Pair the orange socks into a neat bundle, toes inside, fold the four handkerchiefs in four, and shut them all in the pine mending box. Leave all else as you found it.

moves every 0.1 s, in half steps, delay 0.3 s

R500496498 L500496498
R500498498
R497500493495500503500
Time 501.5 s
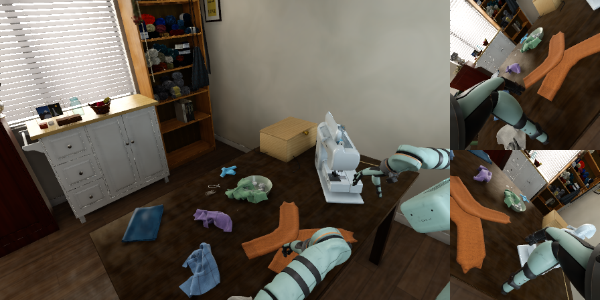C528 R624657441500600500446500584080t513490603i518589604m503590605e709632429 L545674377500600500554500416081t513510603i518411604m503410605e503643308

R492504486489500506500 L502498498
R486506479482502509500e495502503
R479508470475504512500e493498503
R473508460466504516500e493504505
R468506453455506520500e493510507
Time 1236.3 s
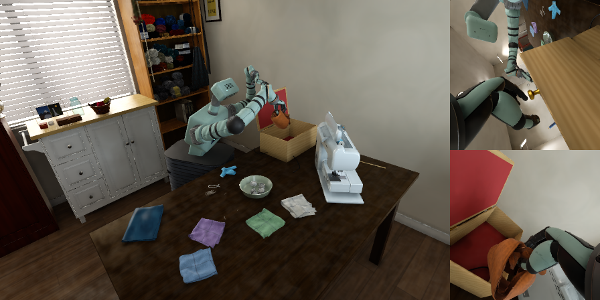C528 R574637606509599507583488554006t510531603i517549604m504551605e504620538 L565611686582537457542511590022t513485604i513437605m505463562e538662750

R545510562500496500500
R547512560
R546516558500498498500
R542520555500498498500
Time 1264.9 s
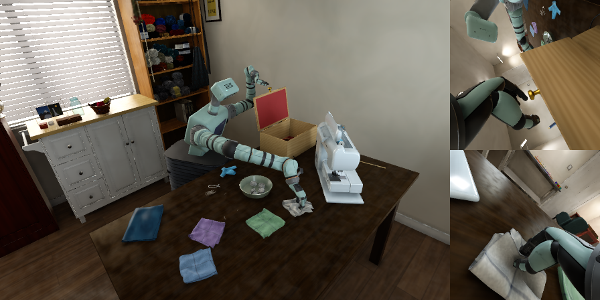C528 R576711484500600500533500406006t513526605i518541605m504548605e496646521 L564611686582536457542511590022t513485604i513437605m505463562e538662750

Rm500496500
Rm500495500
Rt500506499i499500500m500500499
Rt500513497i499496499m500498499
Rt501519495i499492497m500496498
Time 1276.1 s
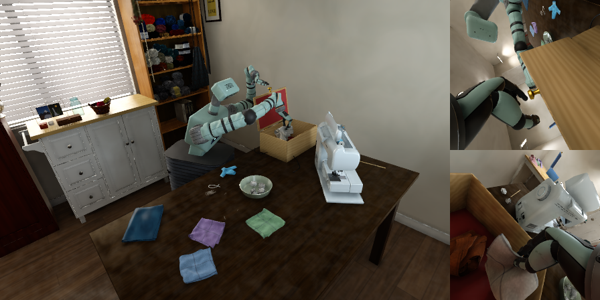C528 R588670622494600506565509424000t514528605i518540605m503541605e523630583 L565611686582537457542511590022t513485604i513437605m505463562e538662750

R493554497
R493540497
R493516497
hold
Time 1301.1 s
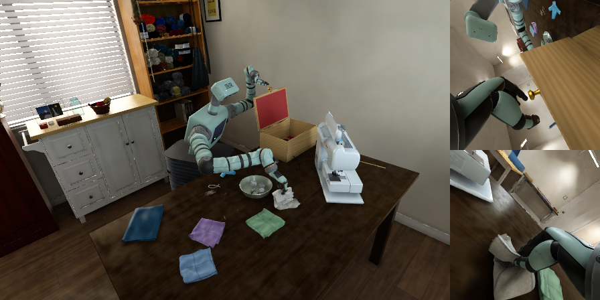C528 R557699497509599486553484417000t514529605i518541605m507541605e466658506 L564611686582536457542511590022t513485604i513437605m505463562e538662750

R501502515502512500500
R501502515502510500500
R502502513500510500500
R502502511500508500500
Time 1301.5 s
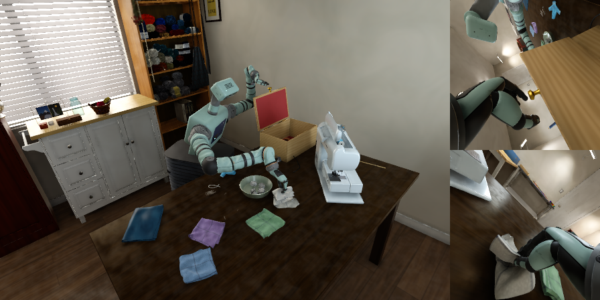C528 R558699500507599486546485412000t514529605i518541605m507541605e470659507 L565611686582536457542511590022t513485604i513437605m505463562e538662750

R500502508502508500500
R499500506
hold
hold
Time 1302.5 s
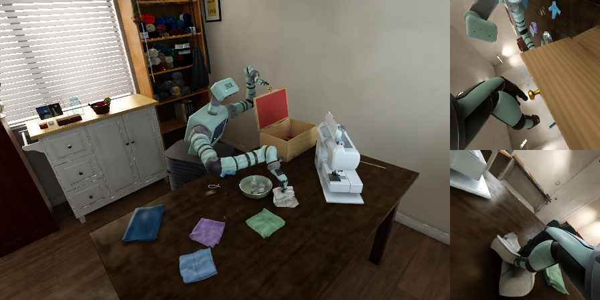C528 R559701503505599487537486408000t513529605i518541605m507541605e475661509 L564611686582536457542511590022t513485604i513437605m505463562e538662750

R501498496500510500500
R503498496498510500500
R503498496498510500500
R503498496500510500500e517498507
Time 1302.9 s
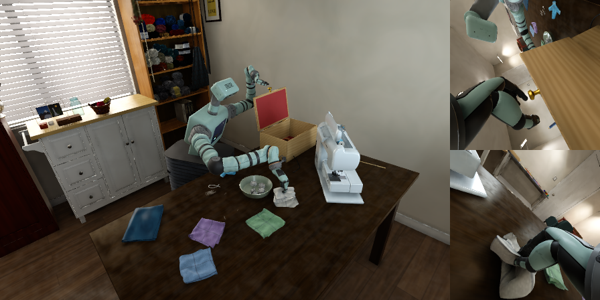C528 R560701502504599487531487406000t513529605i518541605m507541605e477661510 L565611686582536457542511590022t513485604i513437605m505463562e538662750

R503498494500512500500
R501500494500512500500
R501498494500512498500
R501500494500512498500
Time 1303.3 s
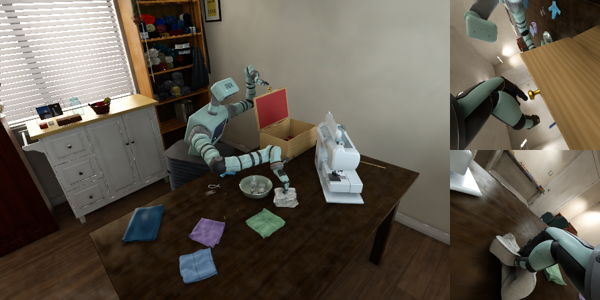C528 R561701501503599487524486404000t513529605i518541605m507541605e480661511 L565611686582537457542511590022t513485604i513437605m505463562e538662750

R503502494500512500500
R502502492500510500500
R502502492502510500500
R502502492502512500500
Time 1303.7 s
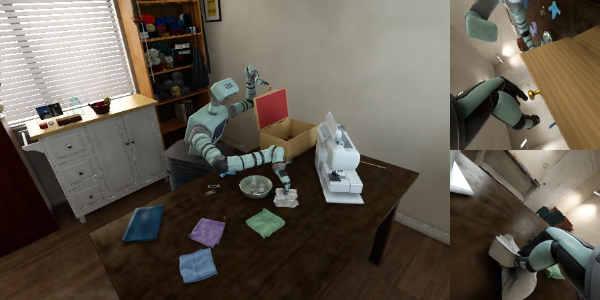C528 R561702500502599487515486402000t513529605i518541605m507541605e483662513 L565611686582536457542511590022t513485604i513437605m505463562e538662750

R502502492502510500500
R499504494502510498500
R499504494500510498500
R500504492500508500500
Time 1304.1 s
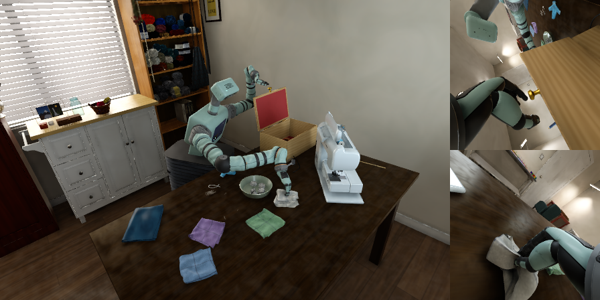C528 R562703498500599488506488401000t513529605i518541605m507541605e486662514 L565611686582536457542511590022t513485604i513437605m505463562e538662750

R500504492502508500500
R499504494502508500500
R499504496500506500500
R498502498500504500500
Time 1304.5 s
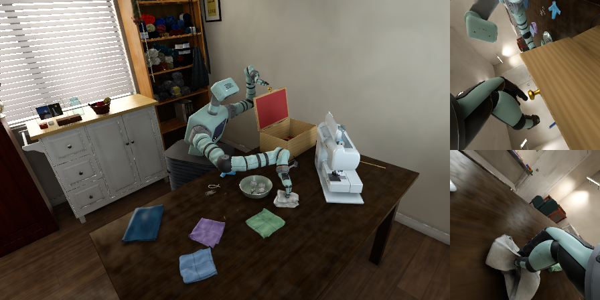C528 R563705496500599489499489401000t513529605i518541605m507541605e488663515 L565611686582536457542511590022t513485604i513437605m505463562e538662750

hold
hold
hold
hold
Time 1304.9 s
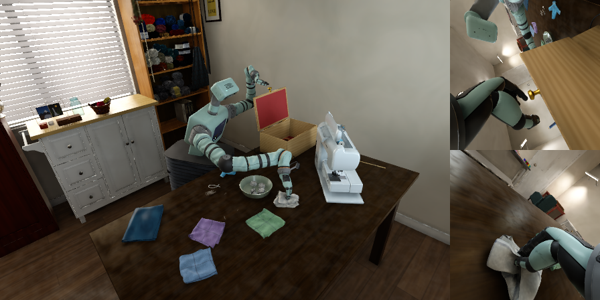C528 R563706495499599490494490401000t513529605i518541605m507541605e490663517 L565611686582536457542511590022t513485604i513437605m505463562e538662750

R497500495
R498504491
R496506489
R498506491
R497504495
hold
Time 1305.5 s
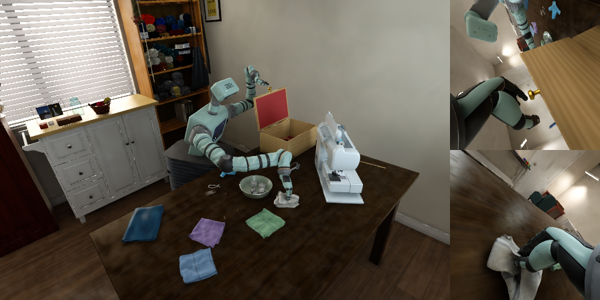C528 R563707494499599490494490401000t513529605i518541605m507541605e489664517 L565611686582536457542511590022t513485604i513437605m505463562e538662750

hold
hold
hold
Rt503527487i497483491m498492496
Rt501511495i499499498m497504499
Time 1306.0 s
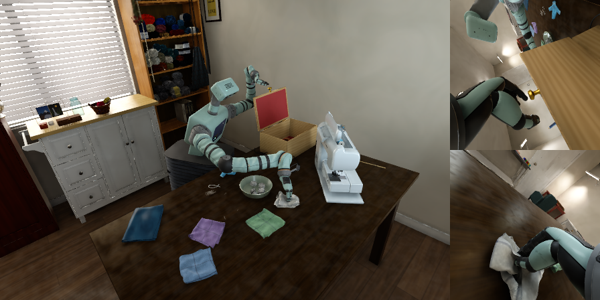C528 R563708493499599490494490401000t513529605i518541605m507541605e489664516 L565611686582536457542511590022t513485604i513437605m505463562e538662750

Rt500491500i500518501m498519501
Rt499483500i500523501m498522501
Rt499479500i499521499m498517500
Rt500486500i500513499m498511500
Rt500495500i500505500m499505500
hold
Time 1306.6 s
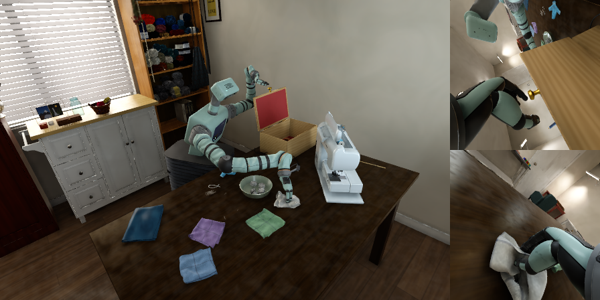C528 R563708493499599490494490401018t513524604i518554606m505556606e489664516 L565611686582537457542511590022t513485604i513437605m505463562e538662750

Rt500501500
Rt500501500
R498496502
R497496504
R497496506
R499496506
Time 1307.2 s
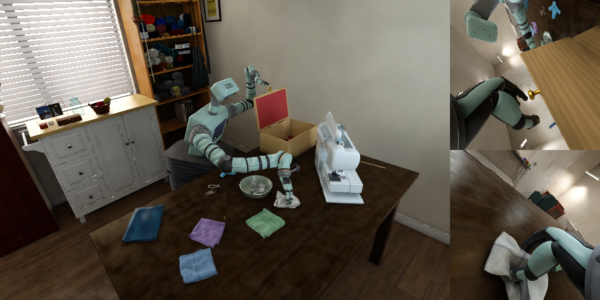C528 R563708493499599490494490401041t513512604i518566606m503566605e489664516 L565611686582536457542511590022t513485604i513437605m505463562e538662750

R499496504
R497494506
R497490506
R497488506
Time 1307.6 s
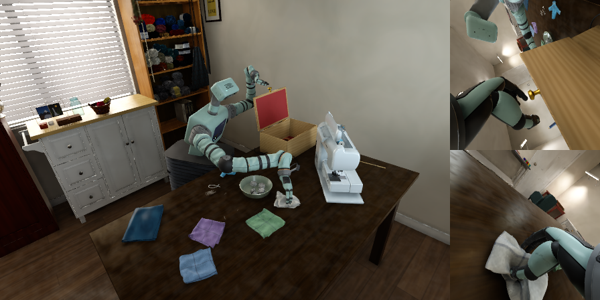C528 R563708494499599490494490401040t513513604i518566606m503566605e489664517 L565611686582536457542511590022t513485604i513437605m505463562e538662750

R497484504
R497478504
R497472506
R499464506
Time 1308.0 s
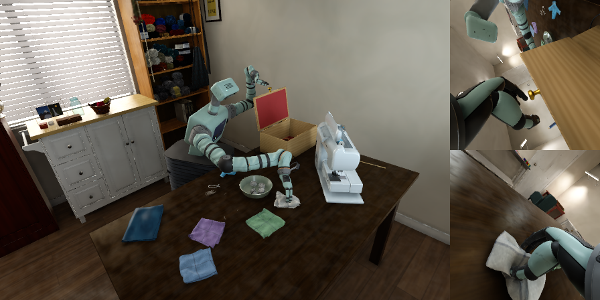C528 R563706495499599490494490401040t513513604i518566606m503566605e489664517 L565611686582536457542511590022t513485604i513437605m505463562e538662750

R498458508
R497456514
R499452518
R498452520
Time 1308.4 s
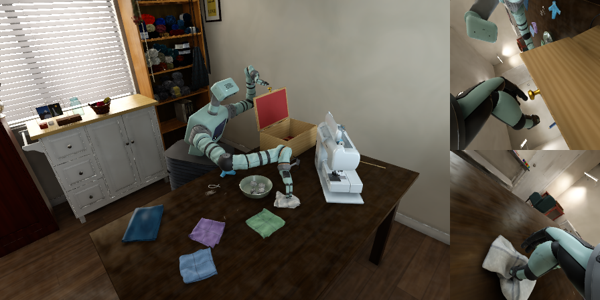C528 R563700496499599490494490401040t513513604i518566606m503566605e490661516 L565611686582536457542511590022t513485604i513437605m505463562e538662750

R498456522
R498464520
R499474514
hold
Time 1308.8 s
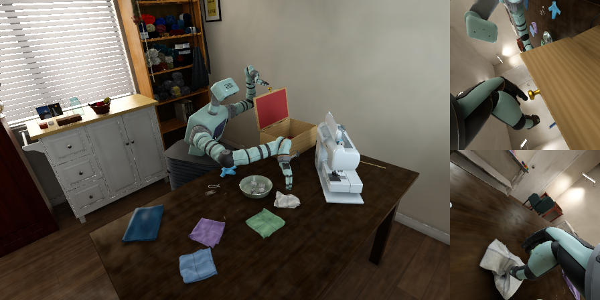C528 R563690500499599490494490401040t513513604i518566606m503566605e491657516 L565611686582536457542511590022t513485604i513437605m505463562e538662750

R498494502
hold
hold
R502504500502496498500t500505500i500494500m500495500
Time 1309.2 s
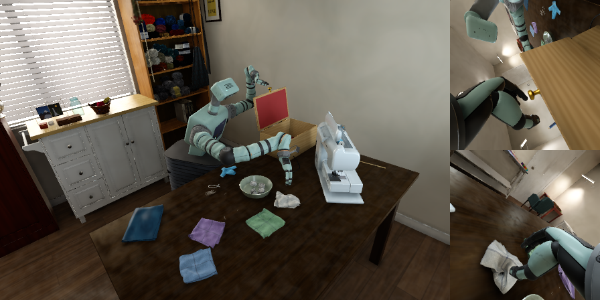C528 R564686503499599490494490401040t513513604i518566606m503566605e492653517 L565611686582536457542511590022t513485604i513437605m505463562e538662750

R510510500502494498500
R512514500504492501500i500494500m500495500
R514514501504490501500t500504500i500493500m500495500
R514516501504490499500t500504500i500493500m500495500
R512522500506490499500i500493500m500495500
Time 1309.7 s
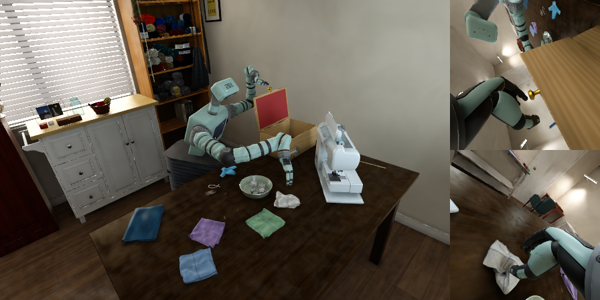C528 R565687503499600491497491400033t513516604i518562606m503562605e492655517 L564611686582536457542511590022t513485604i513437605m505463562e538662750

R511524498506488499500t500504500i500493499m500494500
R509524498506488499500t500504500i500494499m500495500
R507528497506488499500t500504500m500494500
R505528497504488499500t500504500m500495500
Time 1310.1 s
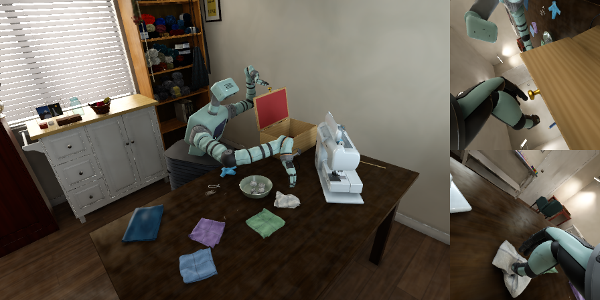C528 R569692503499600495504495400023t513520604i518554606m504557605e493658519 L565611686582536457542511590022t513485604i513437605m505463562e538662750

R503528496502492500500t500504500
R500528498t500505500
R498530498t500505500
R498530498502500498500t500501499m500499499
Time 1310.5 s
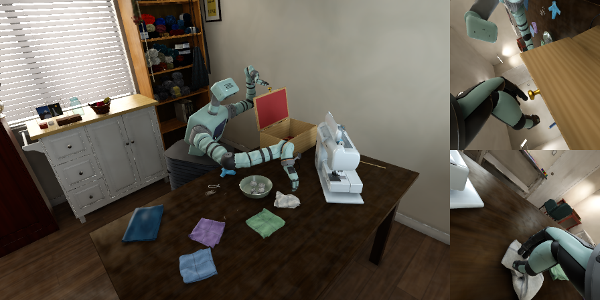C528 R571699502500600499514499401012t513524604i518548605m504550606e493662518 L565611686582536457542511590022t513485604i513437605m505463562e538662750

R498526498t500505498i500497499m500497499
R496522497t500502500i500499500m500499500
R496512499t500503500i500499500m500499500
Rt500507498i499496499m500498499
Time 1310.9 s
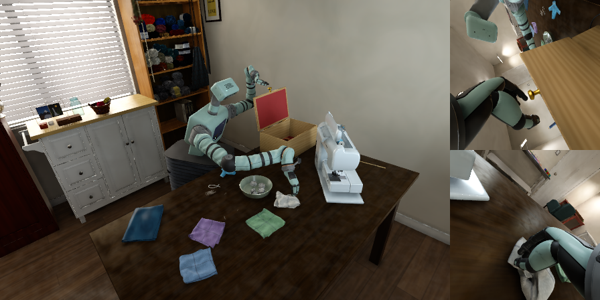C528 R572706502499600500515500401006t513529604i518548605m504548605e493665519 L565611686582537457542511590022t513485604i513437605m505463562e538662750

Rt501514495i499491497m500495498
hold
Rt501508497
Rt500494502i501503501m500505502
